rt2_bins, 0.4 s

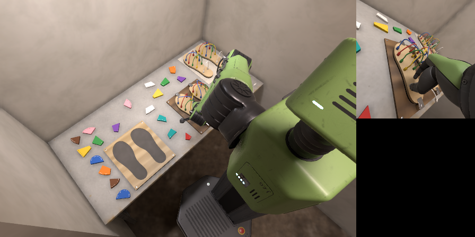R -99 -444 59, -15 2 -99, -55 -83 7, 7, tips 15 31 124, 16 63 125, 6 44 74, -10 40 66. Base. Camera 331 4 1105, -28 -41 -87, -84 55 1

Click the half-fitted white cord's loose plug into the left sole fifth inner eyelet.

0 142 119 151 115 131 132 236 128 128 128 128 128 128 128 128 128 128 128 128 128 128 128
